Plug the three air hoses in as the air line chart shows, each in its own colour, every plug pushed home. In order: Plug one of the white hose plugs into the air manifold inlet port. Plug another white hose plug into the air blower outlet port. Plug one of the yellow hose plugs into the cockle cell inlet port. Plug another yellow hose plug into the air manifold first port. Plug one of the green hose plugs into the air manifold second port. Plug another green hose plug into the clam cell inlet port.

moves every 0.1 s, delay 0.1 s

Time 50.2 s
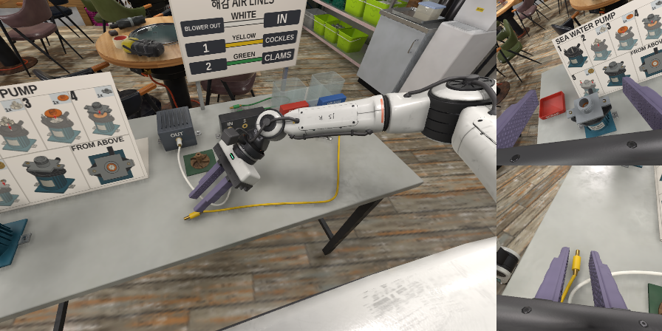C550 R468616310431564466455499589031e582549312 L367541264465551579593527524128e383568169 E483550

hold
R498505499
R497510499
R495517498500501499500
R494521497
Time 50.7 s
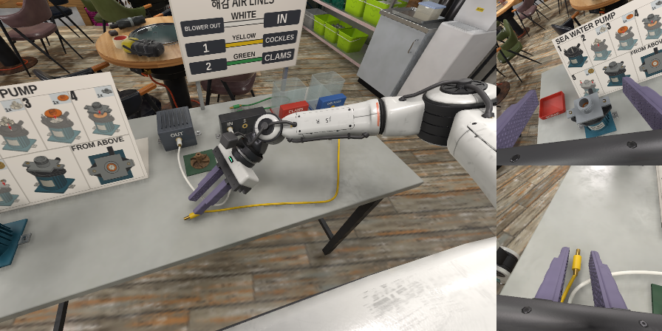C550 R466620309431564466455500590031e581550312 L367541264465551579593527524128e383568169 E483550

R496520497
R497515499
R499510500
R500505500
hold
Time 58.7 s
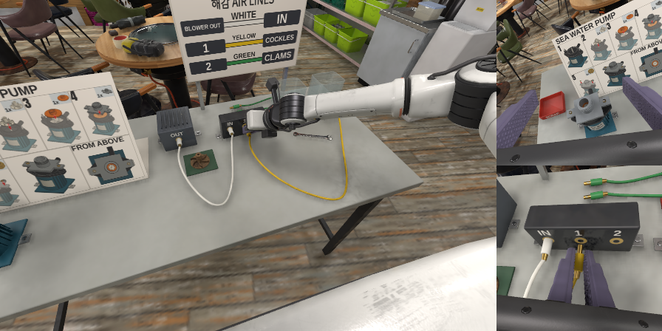C550 R500620383462573556592526529014e586540311 L367541264465551579593527524128e383568169 E483550

R498499506497499499500
R498500505
R499499504
R499499502
hold
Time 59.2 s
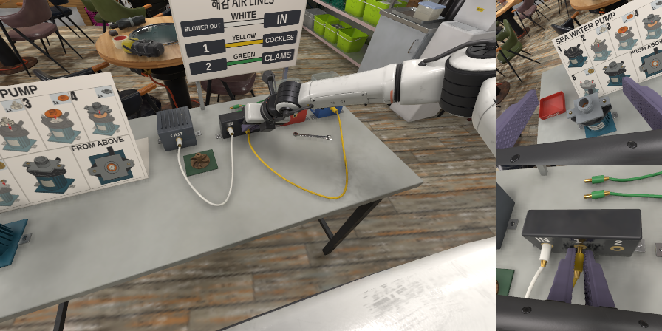C550 R499620385462577551592526529014e582537313 L367541264465551579593527524128e383568169 E483550

R500499502500500500500
hold
hold
R499499504
R498499507502501501500
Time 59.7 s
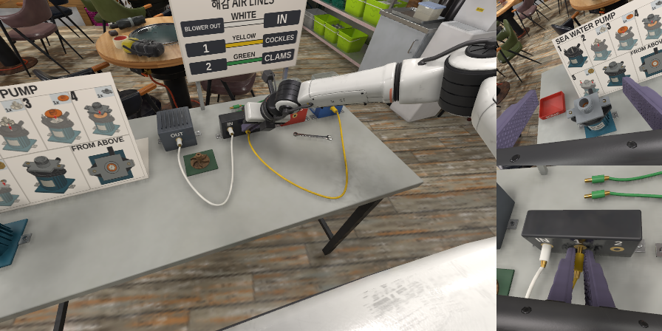C550 R499620386462577551592526529014e581536313 L367541264465551579593527524128e383568169 E483550

R497499510
R496498513503501501500
R496498513504501501500
R496498515505502502500
R496498515506502502500
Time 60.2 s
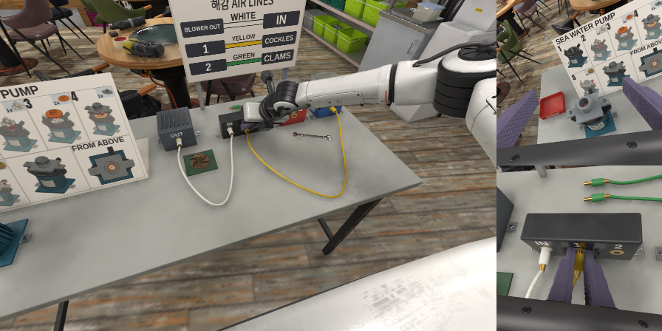C550 R498620388462576552592525529014e580538314 L367541264465551579593527524128e383568170 E483550

R496498515506502502500
R497498512502501501500
R498498508498500500500e494493502
R498498506499500500500e494493502
R498499505e497499501
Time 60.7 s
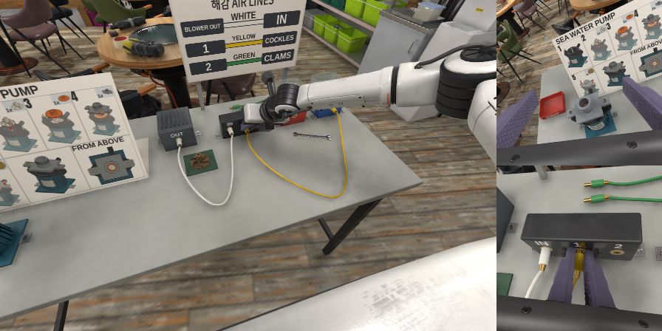C550 R498620387462575554592526529014e580537314 L367541264465551579593527524128e383568169 E483550

R498499505e499500500
Re498501501
hold
hold
hold
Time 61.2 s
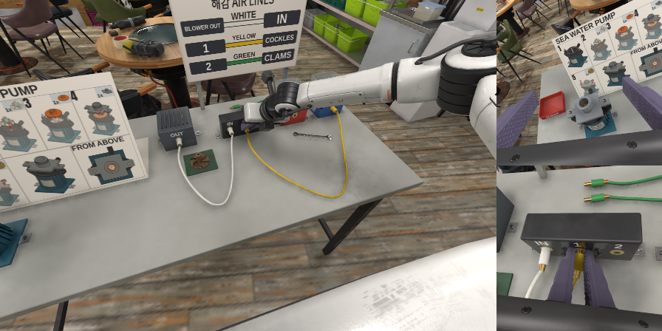C550 R499620387462576553592526529014e580536314 L367541264465551579593527524128e383568169 E483550

R499500504
hold
R499500504500500500510
hold
hold
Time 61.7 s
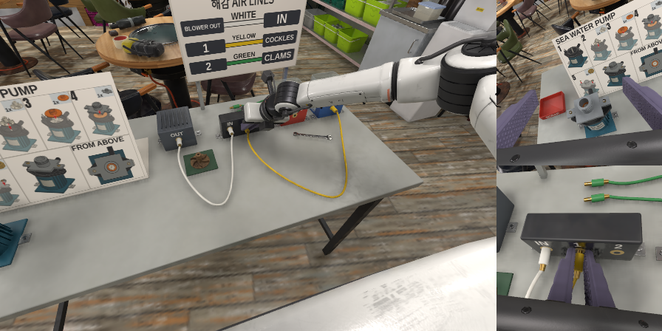C550 R499620387462576552592525530014e580536314 L367541264465551579593527524128e383568169 E483550

hold
hold
hold
R496500500502500502500
R495501497504500502500
R496503494504500502500
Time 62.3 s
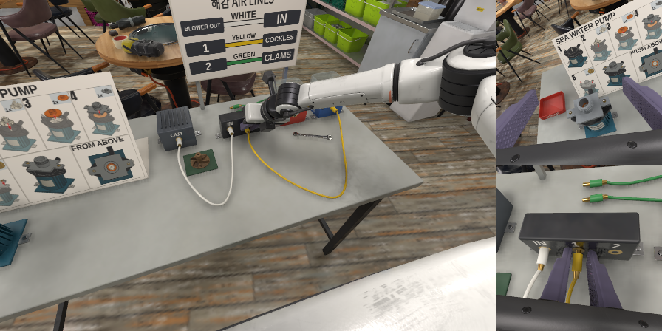C550 R499620387462575554592526530023e581536313 L367541264465551579593527524128e383568169 E483550

R499504493503500502500
R500502496502500501500
hold
hold
R500501499500500500476
hold
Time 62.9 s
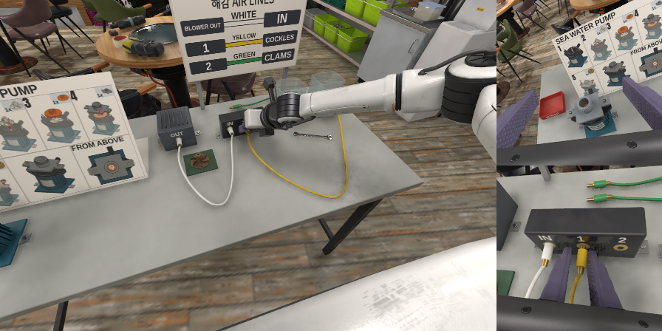C550 R498621385460572557591526531024e583539313 L367541264465551579593527524128e383568169 E483550

hold
hold
hold
hold
R497499500499499500500
R497498501497499500500
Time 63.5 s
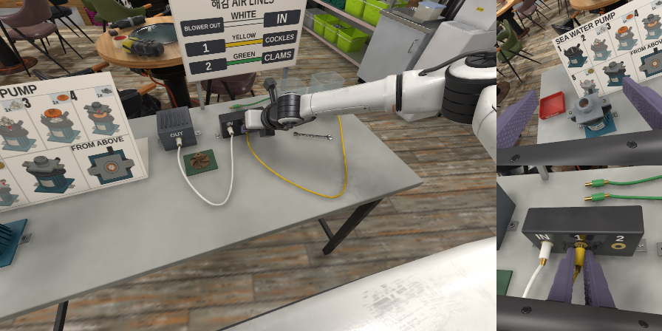C550 R499621385461572557592526530014e583539312 L367541264465551579593527524128e383568169 E483550

R496498502496500499500
R495498504497500499500
R494498508500500500500
R493497512503500502500
R493497514504500502500
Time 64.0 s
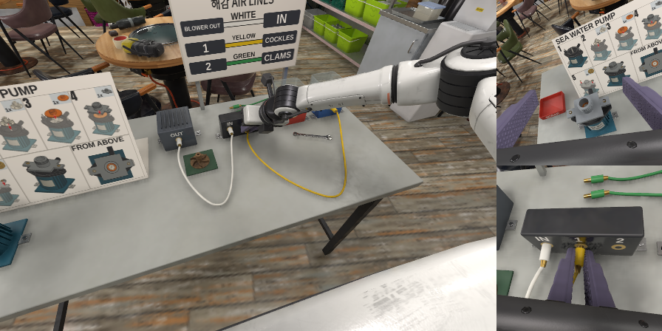C550 R499621386463576553592526528014e580537314 L367540264465551579593527524128e383568169 E483550

R492497515504500502500
R493497512506501502500
R493498512506501503500
R494497508502500502500
R495497505498498500500e494492502
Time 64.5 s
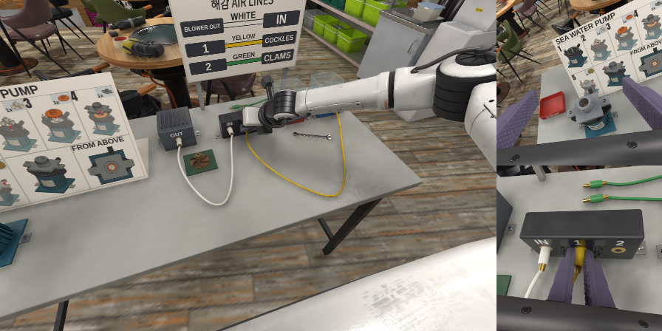C550 R498621387462573557592526528014e580539314 L367540264465551579593527524128e383568170 E483550

R496497503e494491502
R496498502e499497500
R495498501e500502500
hold
hold
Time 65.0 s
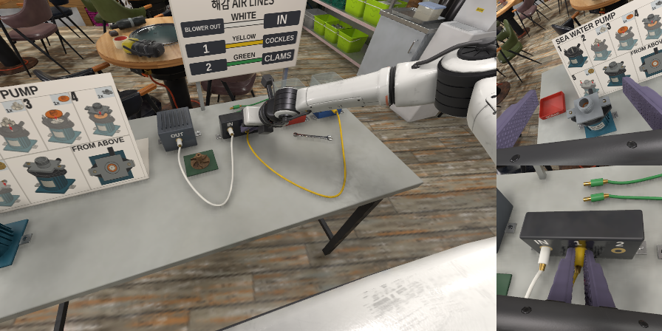C550 R498622387463575555592526528014e580537314 L367541264465551579593528524128e383569169 E483550

hold
R495498503
R495498504500499501513
hold
R495498504
hold
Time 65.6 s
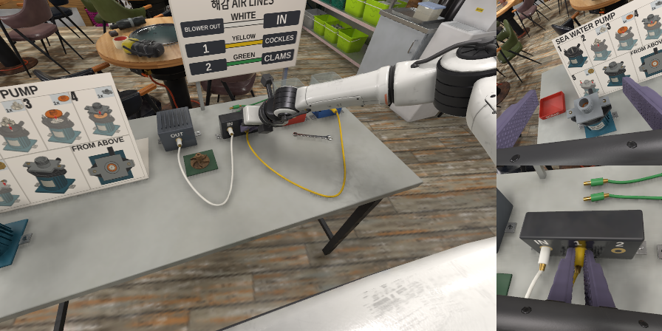C550 R498622387462575554592526528014e579537314 L367541264465551579593527524128e383568169 E483550

hold
hold
R493497503
R494494502
R496490499501499502497
R501483495
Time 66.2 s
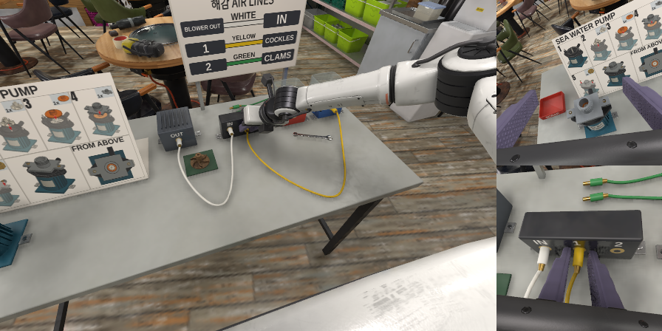C550 R498621387462575554592526529026e580536314 L367541264465551579593527524128e383568169 E483550

R508479492501499500500
R509477491500494498500
R506477492499489497500e510477495
R504479494499483495500e506479496
R502480497500479493500e505489497
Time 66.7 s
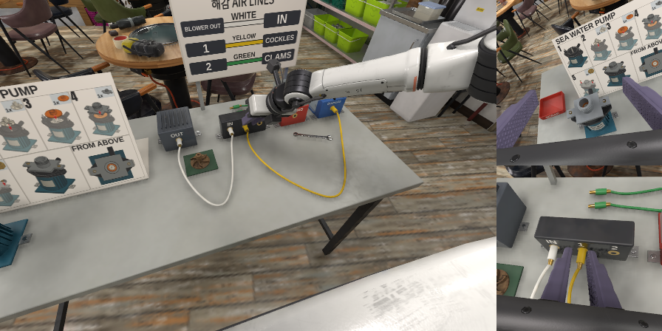C550 R501611383459575552590525535023e587529311 L367541264465551579593527524128e383568169 E483550

R501479499500476492500
R501479498500473491500
R501478497502471492500
R501478497503471492500
R502479498503472492500
